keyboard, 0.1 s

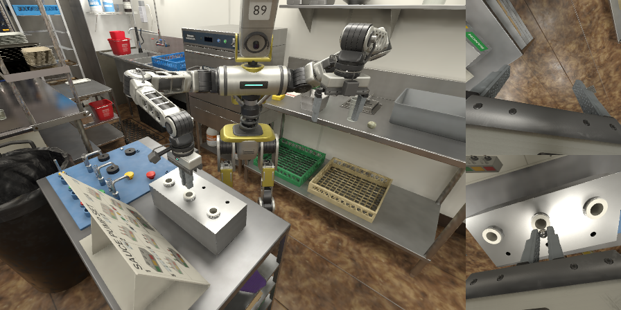R -145 476 553, -1 100 0, -74 -1 67, 14. L 302 274 617, 0 100 0, 100 0 5, 110. Base. Camera 646, 0 55 83, 100 0 0

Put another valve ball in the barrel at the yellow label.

R> d1 f10 s1 x14
